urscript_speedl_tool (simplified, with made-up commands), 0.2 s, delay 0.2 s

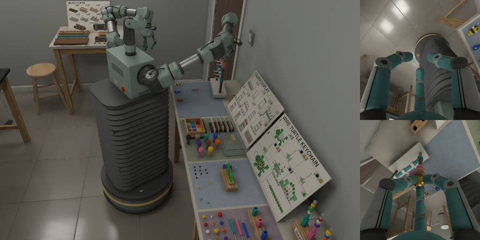R 307 773 1682, 0 100 0, -90 0 -43, 14, tips 0 -14 146, 13 8 146, -13 8 146. L -207 832 1945, 0 100 0, 100 0 -6, 32, tips 0 24 146, 21 -12 147, -21 -12 147. Base. Camera 1867, 2 61 80, 100 -3 0

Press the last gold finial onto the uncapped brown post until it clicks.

right: speedl(in_tool([0.002, 0.001, 0.014, 0.00, 0.00, 0.00]), a=5)
right: rq_move(255)
right: set_thumb([0.000, 0.000, 0.000])
right: set_index([0.000, 0.000, 0.000])
right: set_middle([0.000, 0.000, 0.000])
left: speedl(in_tool([0.000, 0.000, 0.000, 0.00, 0.00, 0.00]), a=5)
left: rq_move(197)
left: set_thumb([0.000, 0.000, 0.000])
left: set_index([0.000, 0.000, 0.000])
left: set_middle([0.000, 0.000, 0.000])
set_base([0.000, 0.000, 0.00])
